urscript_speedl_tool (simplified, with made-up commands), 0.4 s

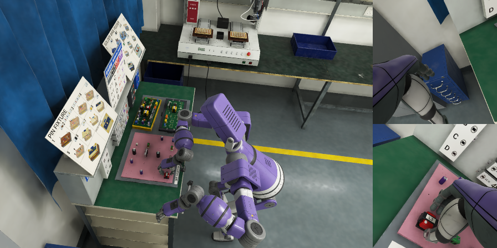R -40 1427 898, 0 100 1, -99 0 11, 38, tips 15 20 124, 23 73 126, 6 73 125, -10 40 66. L -7 1283 571, 0 100 0, 98 0 19, 96, tips 15 12 123, 21 -106 124, 4 -106 125, -13 -107 122. Base. Camera 1480, 4 73 68, 100 -6 0

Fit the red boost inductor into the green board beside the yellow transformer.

right: speedl(in_tool([0.007, 0.000, 0.017, 0.00, 0.00, 0.00]), a=5)
right: rq_move(217)
right: set_thumb([-0.002, 0.013, 0.000])
right: set_index([0.000, -0.020, 0.000])
right: set_middle([-0.001, -0.018, 0.000])
right: set_ring([0.000, 0.000, 0.000])
left: speedl(in_tool([0.000, 0.000, 0.000, 0.00, 0.00, 0.00]), a=5)
left: rq_move(0)
left: set_thumb([0.000, 0.000, 0.000])
left: set_index([0.000, 0.000, 0.000])
left: set_middle([0.000, 0.000, 0.000])
left: set_ring([0.000, 0.000, 0.000])
set_base([0.000, 0.000, 0.000])
